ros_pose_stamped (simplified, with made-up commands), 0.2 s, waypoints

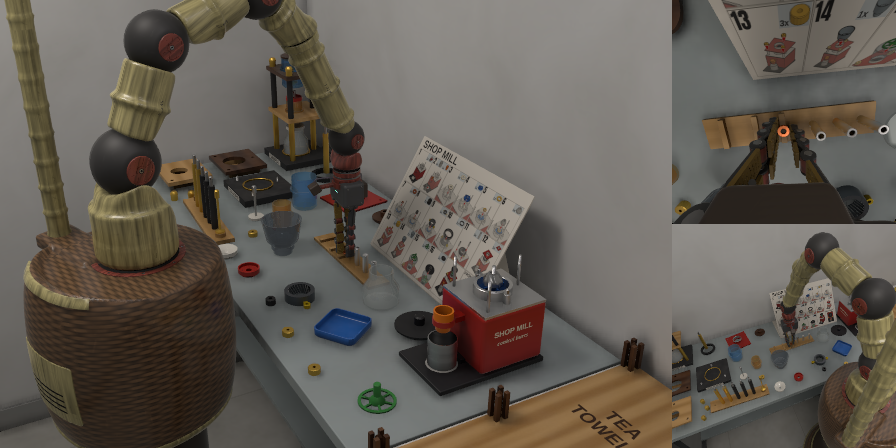R 561 -64 35, 0 0 -100, -41 -91 0, 17. Camera -686 -1222 907, 65 62 -43, 69 -73 -2
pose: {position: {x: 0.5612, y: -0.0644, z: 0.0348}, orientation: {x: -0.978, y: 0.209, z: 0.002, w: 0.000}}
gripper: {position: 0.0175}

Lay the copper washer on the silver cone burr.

pose: {position: {x: 0.5615, y: -0.0645, z: 0.0641}, orientation: {x: -0.977, y: 0.213, z: 0.000, w: 0.001}}
gripper: {position: 0.0099}
